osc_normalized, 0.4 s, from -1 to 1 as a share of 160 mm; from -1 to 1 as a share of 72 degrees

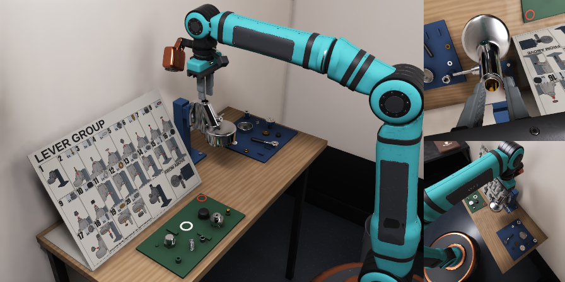R 626 280 292, 0 -1 -100, -33 94 -1, 26. Base. Camera -399 919 906, 70 -45 -55, -55 -84 -1

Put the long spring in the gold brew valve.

[-0.443, 0.286, -0.219, -0.031, 0.005, -0.023, 0.52, 0.000, 0.000, 0.000]
